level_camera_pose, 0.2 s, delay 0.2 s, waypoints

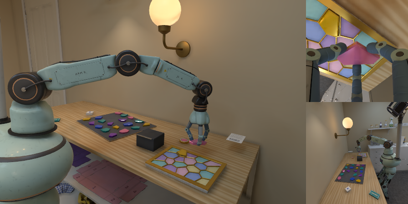R 225 384 849, 1 100 -1, 84 -1 -55, 41, tips 0 -29 146, 24 14 146, -25 14 146. Base. Camera 493, 1 23 97, 100 -2 0
R556596462501600499584499445041t500500500i500500500m500500500 B500500500

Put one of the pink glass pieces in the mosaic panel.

R556596462500600500584500446026t500507498i490495496m510495496 B499470500
